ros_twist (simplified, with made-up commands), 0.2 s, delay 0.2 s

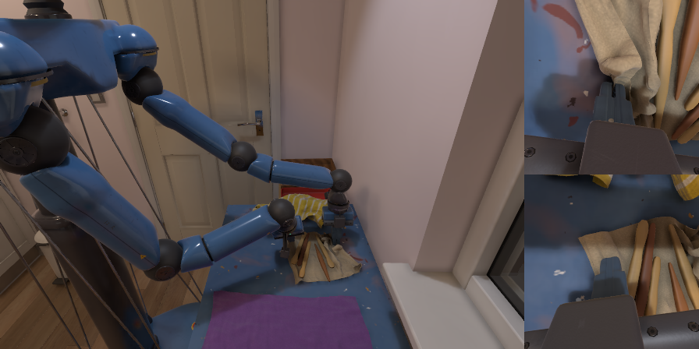R 522 104 860, 14 51 -85, 98 5 19, 0. L 675 115 835, 1 -12 -99, -100 0 -1, 2. Base. Camera 494 -612 1504, -7 87 -48, 100 6 -5

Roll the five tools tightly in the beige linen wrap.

right_twist: {linear: {x: -0.002, y: 0.024, z: -0.045}, angular: {x: 0.00, y: 0.00, z: 0.00}}
right_gripper: {position: 0.001}
left_twist: {linear: {x: 0.000, y: 0.000, z: 0.000}, angular: {x: 0.00, y: 0.00, z: 0.00}}
left_gripper: {position: 0.003}
cmd_vel: {linear: {x: 0.000, y: 0.000}, angular: {z: 0.00}}
